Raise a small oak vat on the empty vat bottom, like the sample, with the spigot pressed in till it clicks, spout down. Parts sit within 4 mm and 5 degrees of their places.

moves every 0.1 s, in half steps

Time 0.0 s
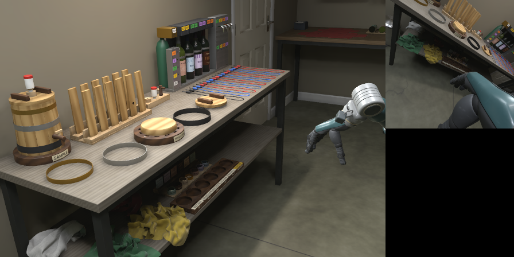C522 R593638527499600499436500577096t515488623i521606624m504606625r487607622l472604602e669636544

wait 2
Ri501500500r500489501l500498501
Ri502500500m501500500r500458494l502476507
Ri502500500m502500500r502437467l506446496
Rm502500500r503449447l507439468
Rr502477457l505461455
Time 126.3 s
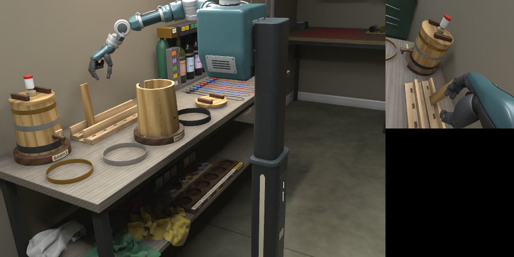C522 R396607673500600497402500480030t515524625i524569626m506569625r490540566l479539560e500540694

R439500497504564499500
R439500497504564499500
R439500497502564501500e430474431
R442500499502562501500e432496431
R452500498504554499500e444524442
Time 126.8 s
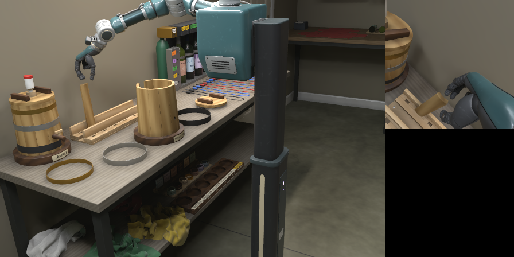C522 R379607674500600499407500538030t515524625i524569626m506569625r490540566l479539560e483533678

R464504497502542499500e453540456
R481502499502524499500e472530472
hold
hold
hold
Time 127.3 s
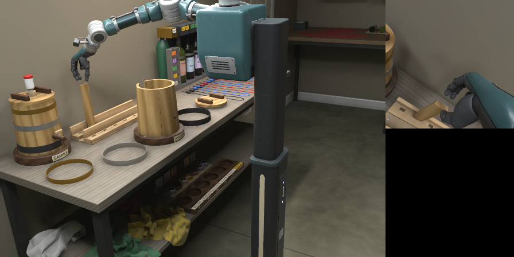C522 R376608674500600500414500551030t515524625i524569626m506569625r490540566l479539560e478538673

R501516498
R499532498t500504500i500495500m500497500
R499542498t500506500i500493500m500495500
R499542498t500506500i500493500m500495500
R501538496t500506500i500492500m500495500
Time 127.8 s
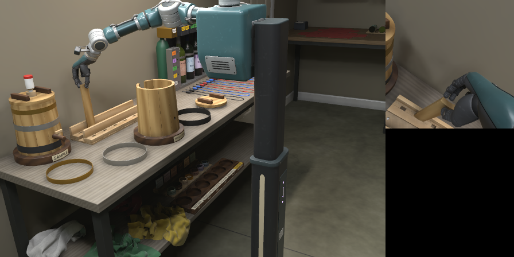C522 R375617674500600500414500551019t515530625i524562626m506565625r490540566l479539560e476543672

R503530495t500505500i500493500m500495500
R503518495500502500500t500505500i500492499m500495500
Rt500505500i500492499m500494500
Rt500501499i500498499m500494499
Rm500494500
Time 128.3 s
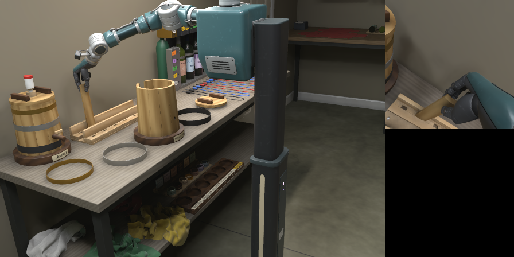C522 R375620674500600500414500552009t515532625i524556626m506556625r490540566l479539560e476545672

Rt500501499m500495500
Rt500508498i499495499m500499499
Rt501514497i499493499m500498498r500501498l500501498
Rt502519494i498491497m499496496r500500497l501500497
R503496497t502517495m499494497r500500497l501500497
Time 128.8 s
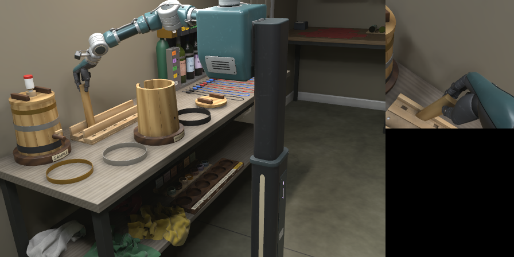C522 R375620674500600500414500552007t515534625i524555626m506556625r490540564l479539557e476546671

R501482498i497490496r500500497l501501497
R501462498m500494497r500500497l501500498
R503438495500498500500r500500497l500500498
R509428494500492500500r500500497l500500498
R521442494501474502500
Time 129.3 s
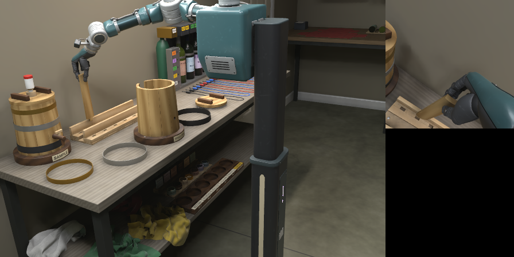C522 R376607674500600500412500547006t514534625i523555626m506556625r490540559l479540554e478540674

R535466493500456500500r500501497l500501498
R544486495500444500500e549502553
R547494492500438500500e551512551
R549498489500436500500m499493497r500501499l500501499e545526546
R548500487500436500500e544538540
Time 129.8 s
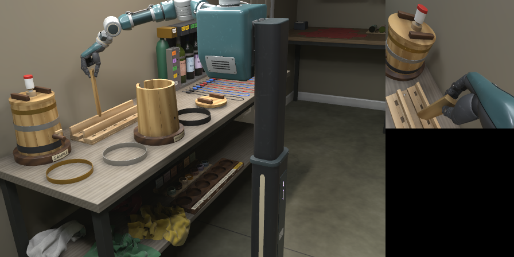C522 R388604672500600500400500495006t514534625i523555626m506556625r490541557l478541552e491539688

R549500489499434502500e536544534
R551500489498434501500r499501499e529544525
R549500491500434500500e521538515
R549500489500434500500
R548500487500436500500
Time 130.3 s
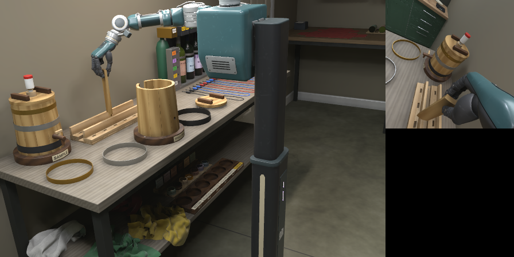C522 R401604671499600498422499438006t514534625i523555626m506556625r490542556l478542551e500549695

R549500489500436500500
R549500489500434500500
R548500487499434498500e485510490
R548500487501434498500
R548498487502434499500
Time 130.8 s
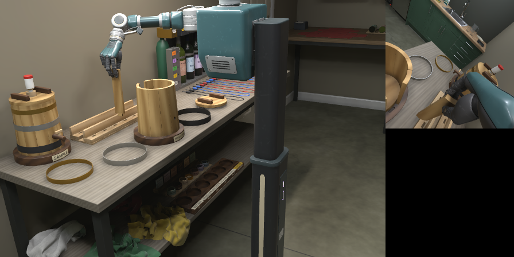C522 R414604669500600498471498404006t514534625i523555626m506556625r490542556l478542551e499553694

R548500487500434500500
R549500489501436498500
R546500488501436498500e479496485
R546498488502434499500e480494487
R546498488502434499500e482494488
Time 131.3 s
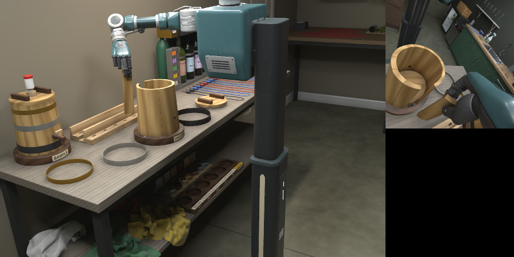C522 R427604667501600498532498405006t514534625i523555626m506556625r490542556l478542551e496554692

R548500487501436498500e489496490
R549498489501436498500e490496492
R545500490502436499500e490488494
R533504491502442499500e488472493
R521510492502452499500
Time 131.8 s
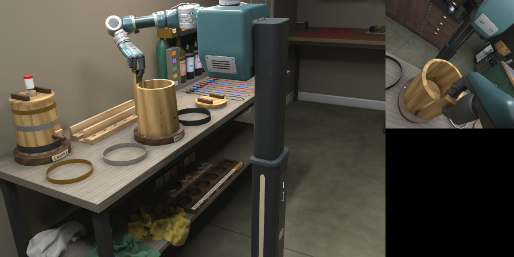C522 R438604666502600500578498437006t514534625i523555626m506556625r490542556l478542551e494550691

R513524493502472499500
R507534496502488499500e493498496
R506524498
R501506498500500500500
hold
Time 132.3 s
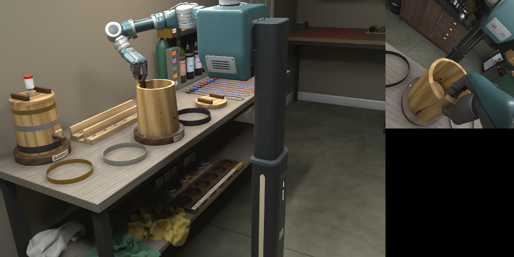C522 R439610665502600500583498445006t514534625i523555626m506556625r490542556l478542551e493549690

R501498496
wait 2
R501502498501500498500
R503506497503502497500
R503506497503502497500
R503504497501500496500
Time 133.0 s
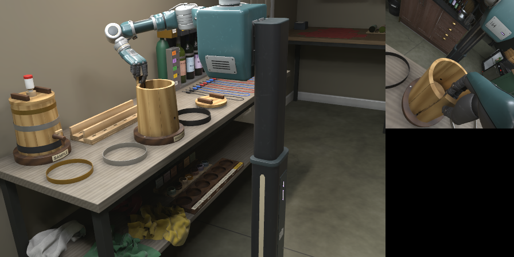C522 R439611665504600502583498444006t514534625i523555626m506556625r490542556l478542551e492550689

R503506495
R503508495498500499500i499491497m500493496r500501500
R503508495498500499500
R501508498
R501512496
